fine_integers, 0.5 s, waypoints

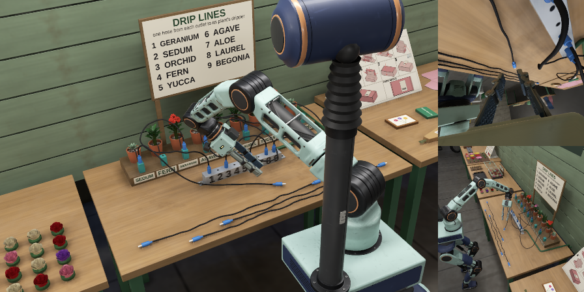R 515 38 89, -35 -60 -72, 86 -51 1, 34. Base. Camera -688 583 984, 81 -28 -52, -37 -93 -8
51475,3808,8911,22636,12853,-9144,3438,0,0,0

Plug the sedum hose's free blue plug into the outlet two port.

51849,2045,5411,22575,12888,-9088,3360,-2,4,-1
